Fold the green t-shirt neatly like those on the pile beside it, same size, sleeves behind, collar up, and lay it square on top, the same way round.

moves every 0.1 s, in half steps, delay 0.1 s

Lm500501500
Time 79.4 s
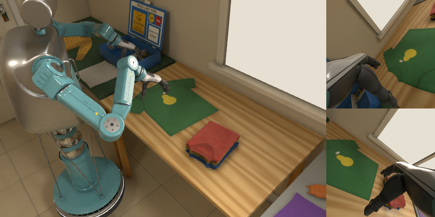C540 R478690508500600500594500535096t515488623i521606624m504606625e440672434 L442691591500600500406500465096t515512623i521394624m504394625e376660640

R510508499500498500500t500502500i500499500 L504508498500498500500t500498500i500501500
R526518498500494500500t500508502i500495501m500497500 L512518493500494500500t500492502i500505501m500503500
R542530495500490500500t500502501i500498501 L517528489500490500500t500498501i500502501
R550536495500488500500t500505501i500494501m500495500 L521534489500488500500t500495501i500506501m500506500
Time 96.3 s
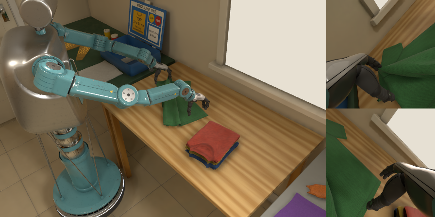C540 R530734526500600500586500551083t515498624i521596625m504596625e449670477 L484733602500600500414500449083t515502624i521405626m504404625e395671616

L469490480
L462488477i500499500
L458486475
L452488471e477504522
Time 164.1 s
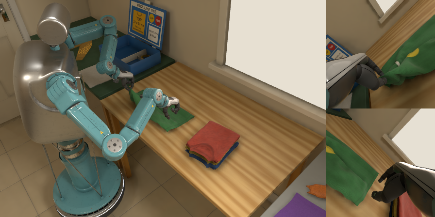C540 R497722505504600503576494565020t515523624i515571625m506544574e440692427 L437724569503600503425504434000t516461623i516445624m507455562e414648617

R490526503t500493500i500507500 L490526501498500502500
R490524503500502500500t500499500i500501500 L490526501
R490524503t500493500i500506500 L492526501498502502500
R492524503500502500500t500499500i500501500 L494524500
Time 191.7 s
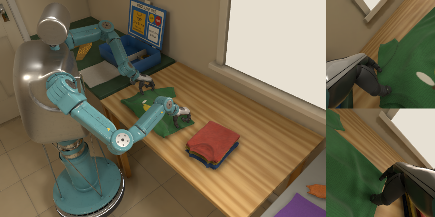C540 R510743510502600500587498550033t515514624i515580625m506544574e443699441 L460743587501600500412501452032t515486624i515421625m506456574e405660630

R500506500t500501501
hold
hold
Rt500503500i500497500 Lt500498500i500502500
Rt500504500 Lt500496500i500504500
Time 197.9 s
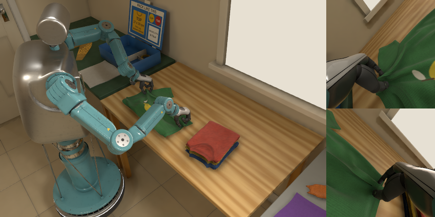C540 R510743510502600500587498550009t515530624i516564624m506544573e443700441 L460743587501600500412501452009t515471624i516436625m506457572e405660630

Rm500500497 Li501506499m500500497
Ri500498500m500500497 Lm500500497
Rt500502499i500497500m500500497 Lt500497500m500500497
Rt500503500m500500497 Lt500497500i500502499m500500497
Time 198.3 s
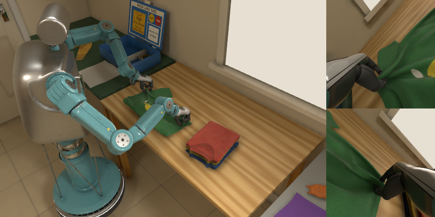C540 R510743510502600500587498550000t516536623i516559623m506544569e443700441 L460743587502600500412502452000t516464622i517443624m506457569e405660630

Ri500497500m500500497 Lt500497500i500502499m500500497
Rt500503500m500500497 Lt500497499i500503499m500500497
Rt500503499i500497499m500500497 Lm500500497
Rt500504499i500496499 L500504502m500499498
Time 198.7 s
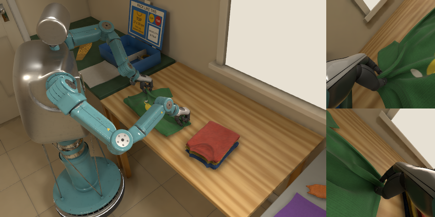C540 R510743510502600501586498550000t516538622i516557623m506544564e443700441 L460743587501600500412501452000t516462622i517444623m507456564e405660630

Rm500501498 Lt500498500m500499498
Lm500499499
Rt500504499m500501499
hold
Lt500497500i500503500
Lt500497499
hold
Lt500496499i501504499
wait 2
R500496498 L498496500i500504499
R500488500500498500500 L498488500500498500500t500495499
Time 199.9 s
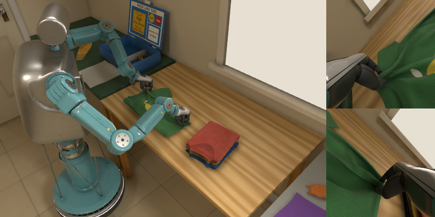C540 R510743510502600501586498550000t516538623i516557624m506545563e443700441 L460743587501600500412501452000t516462623i517444624m507455563e405660630

R502478500e508486493 L500480500500496500500i500505499
R500472500500498500500 L498474500
R500472500500496500500 L498472500500496500500t500494498i501506498
R500472500 L498472500
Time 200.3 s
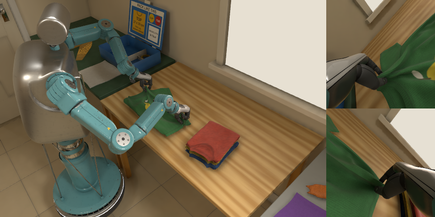C540 R510739510502600501586498551000t515539623i516557624m506545563e444698440 L460739587501600500413501450000t516462623i516445625m507455563e405658630

R502468500500496502500 L500470500502496500500
R500466500500496502500 L500468498e502474500
R500466500 L500466498500496500500
R500464500500498500500 L498464500
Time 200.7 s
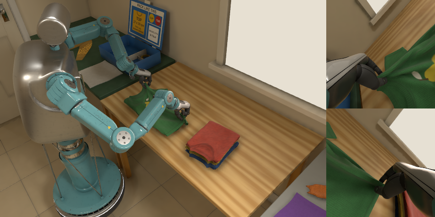C540 R510732510501600501584498554000t515539623i516557624m506545563e446695439 L460732586502600501414502448000t516462623i516445624m507455563e405654631

R500460500500496500500 L500462500500496500500
R500458500500496500500 L500462500
R502458500500496500500i501496499 L500460500500496502500
R502458502 L500458500
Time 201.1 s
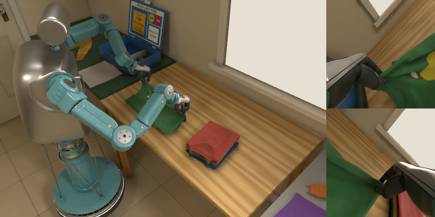C540 R510724510502600501583498556000t515539623i516557624m506545563e448692439 L460724586502600501416502446000t516462623i516445624m507455563e404649631

R502456502500498500500 L500456500500498500500e496470500
R504454504500496500500t500504499 L500454500502498498500e494468502
R506452504 L500454500502496498500e494472502
R506452506502498498500 L500454500e494472500
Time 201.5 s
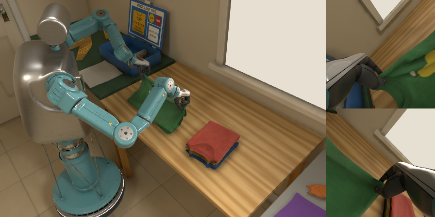C540 R511714511502600501582498558000t515539623i517556624m506545563e450689440 L460715586502600502417503444000t516462623i516445624m507455563e403643632

R508452505502498498500 L500452500500498500500
R511450507t500505499 L500450502502498500500
R511450507500498500500 L500450502
R511450507500496498500i500495499 L502450500500496498500
